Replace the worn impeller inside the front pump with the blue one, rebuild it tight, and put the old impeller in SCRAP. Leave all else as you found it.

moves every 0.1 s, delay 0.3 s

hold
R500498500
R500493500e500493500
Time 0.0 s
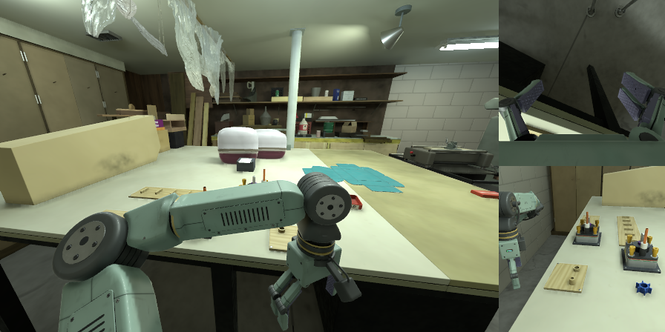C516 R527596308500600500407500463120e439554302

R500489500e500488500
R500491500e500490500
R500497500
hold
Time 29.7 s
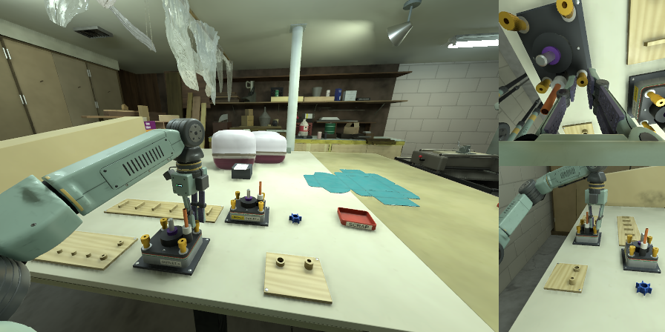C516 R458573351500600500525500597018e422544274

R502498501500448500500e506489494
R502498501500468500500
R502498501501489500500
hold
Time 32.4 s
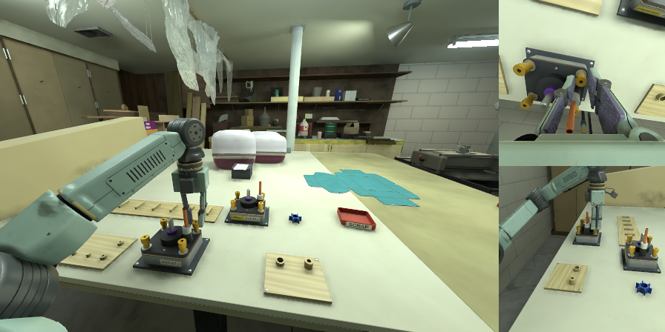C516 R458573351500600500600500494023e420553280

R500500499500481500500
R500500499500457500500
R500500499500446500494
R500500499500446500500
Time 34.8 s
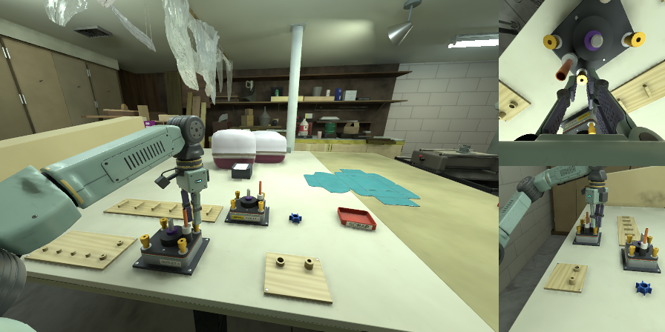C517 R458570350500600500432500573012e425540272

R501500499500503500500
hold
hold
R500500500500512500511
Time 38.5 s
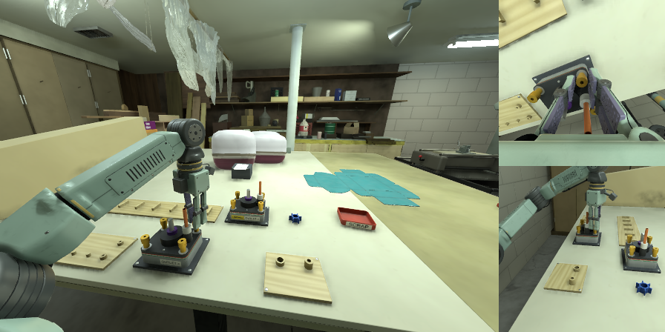C516 R458573351500600500587500450023e420552279

R500499499500448500494
R501499499500447500500e504489494
R501499499500447500500e502494498
R501498499499447500500e500500501
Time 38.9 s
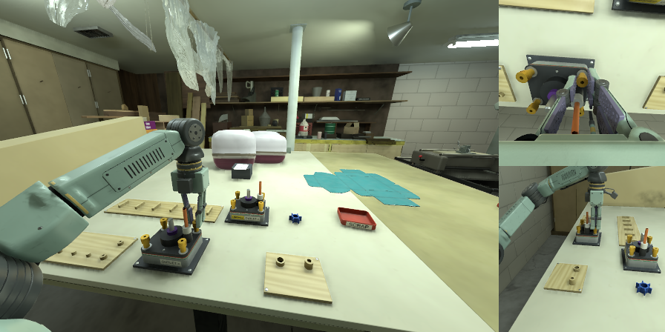C516 R458573351500600500600500502018e422547276

R501498499500448500500e501500501
R502498500500448500500e501500501
R502498500500446500500e500501502
R502498500500446499500e501498500
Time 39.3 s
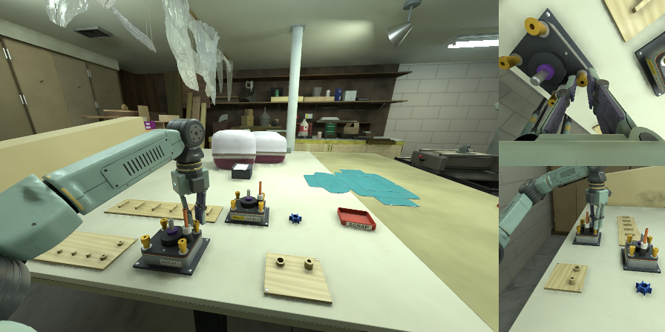C516 R458573351500600500567500574018e423544274

R502497500500447499500e502497500
R502497501500447500500e502497499
R502497501500450500500
R502497501501470500500
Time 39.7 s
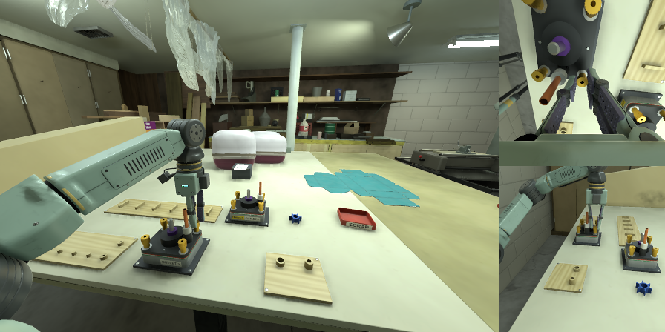C516 R458573351500600500493500600018e423544274

R502497501501489500500
hold
hold
R500500500500500500500
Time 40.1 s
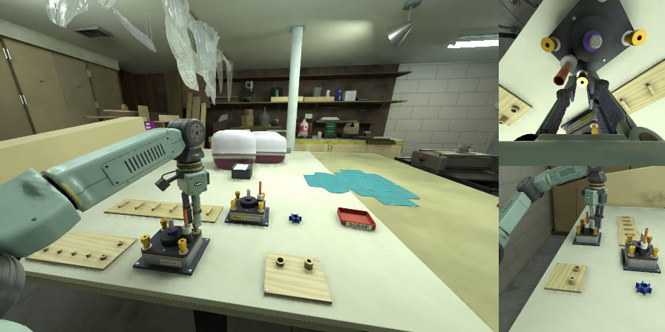C516 R458573350499600499433500574018e424541272

hold
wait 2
R501498501500502500510
R501497502501507499505
R501498502501525499500
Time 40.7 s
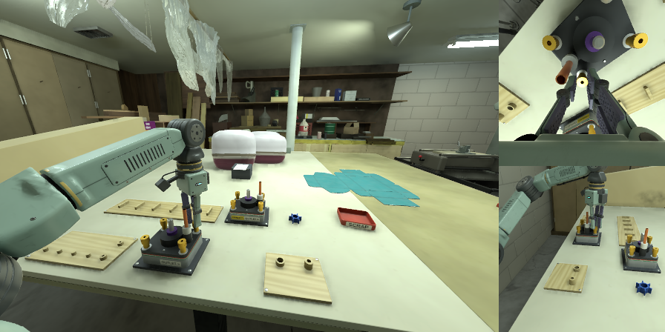C516 R458573350499600499431500572018e424540272

R500500501500543500500
R501501501500552500500
R500501500500552500500
R500501500500554500500e495520513
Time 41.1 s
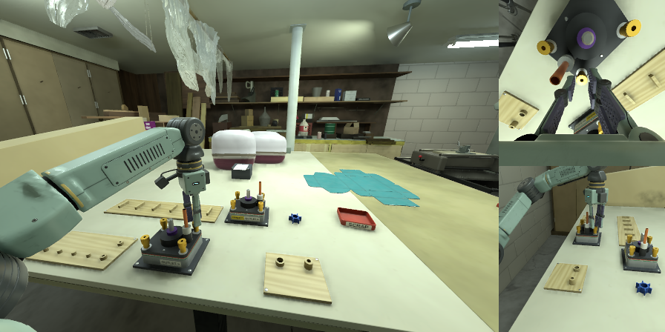C516 R458572351500600500453500588023e424542273

R500501500500553500500
R500501500500552500500e498510507
R500500500500554501500e499503503
R500500500500553501500e500501501
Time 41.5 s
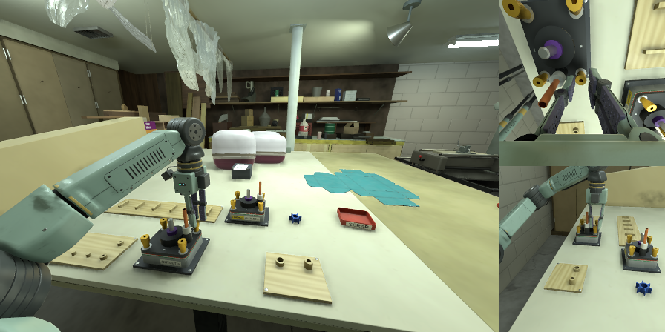C516 R458572351500600500531500595023e421550278

R500501500500554500500e500501500
R500501501500553499500e500500499
R500500500500553500500e500500500
R500500500500554500500e499501499
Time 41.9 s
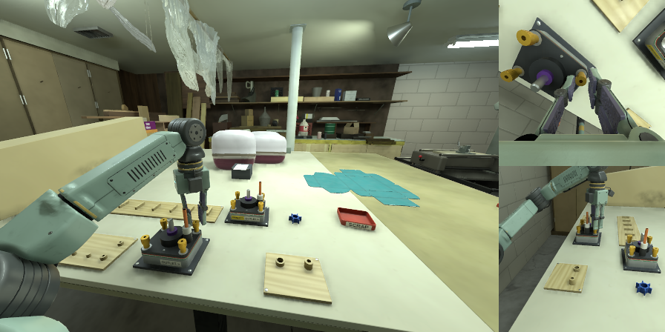C516 R458573351500600500590500543023e420553280

R500501500500549500490e500499500
R499501500500532500500
R499500499500510500500
R500499499500481500500
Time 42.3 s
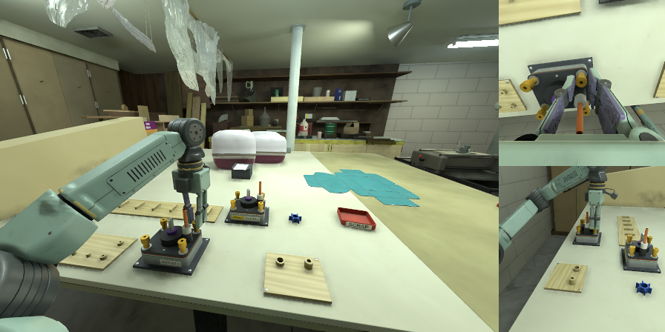C516 R458573351500600500593500464023e420553280

R500499499500457500500
R500499499500447500494
R500499499500445500500
R500498499500446500500
